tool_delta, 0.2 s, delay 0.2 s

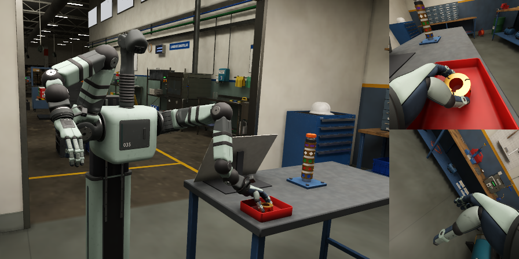R -341 251 924, 0 100 0, 65 0 -76, 81, tips 13 -10 103, 18 89 104, 3 90 105, -11 90 102. L 323 523 1289, 51 76 -39, -61 0 -79, 51, tips 13 -7 105, 20 -70 105, 5 -71 105, -9 -36 46. Base. Camera 546, 1 16 99, 100 -5 0

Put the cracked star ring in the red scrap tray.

R500499500 L498500501500500500503t500501500i500499500m500499500r500500500 B500500500
